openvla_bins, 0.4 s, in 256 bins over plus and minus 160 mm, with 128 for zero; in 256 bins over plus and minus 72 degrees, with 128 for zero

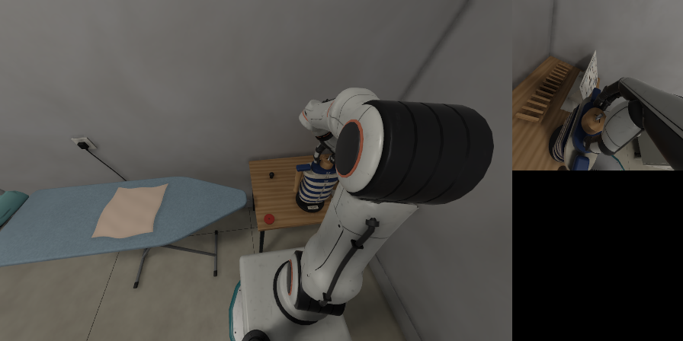R 329 -43 778, 0 57 83, 100 6 -4, 79, tips 21 16 177, 34 116 178, 8 117 178, -14 57 89, -31 56 81. Base. Camera 921, 0 -64 -76

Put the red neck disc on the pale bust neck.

128 123 122 128 128 128 148 128 128 128 128 128 128 128 128 128 128 128 129 128 128 130 128 128 128
